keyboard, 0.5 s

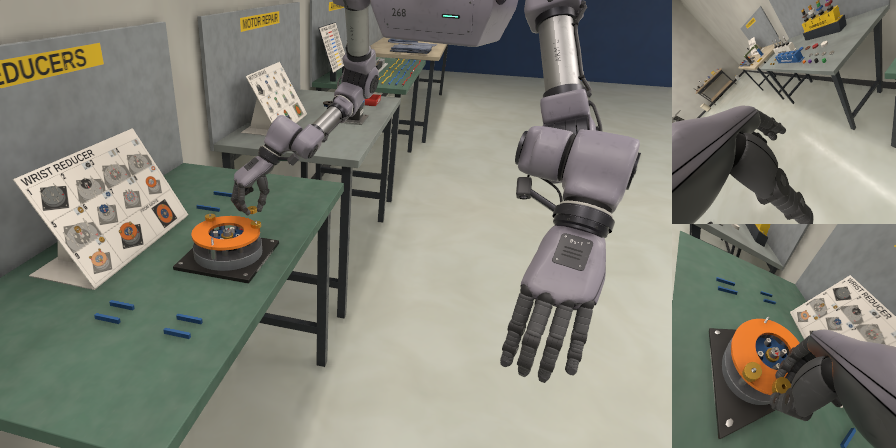R -212 576 1193, 0 100 0, -88 0 -48, 20, tips 15 29 124, 22 63 125, 5 65 125, -12 43 56, -28 40 51. L 251 392 474, 0 100 0, 57 0 82, 96, tips 15 12 123, 26 -105 124, 5 -106 125, -16 -106 122, -40 -102 103. Base. Camera 692, 1 46 89, 100 -3 0

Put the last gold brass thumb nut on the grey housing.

R> a51 r15 s87 q20 x15
